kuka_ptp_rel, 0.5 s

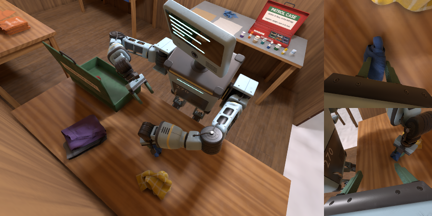R joints 115 82 -79 139 128 -56 -40, 325 -179 249, -1 77 -64, 100 -1 -3, 91. L joints 118 2 -109 79 -79 85 113, 465 -3 44, -15 19 -97, 60 -76 -24, 38. Torso joints 408. Base. Camera 785 160 941, -53 -26 -81, -57 81 11

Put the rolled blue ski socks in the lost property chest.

L: PTP_REL {A1 0.23, A2 3.68, A3 0.80, A4 6.17, A5 -5.59, A6 -8.31, A7 3.46}
L: GRIP(42.1)
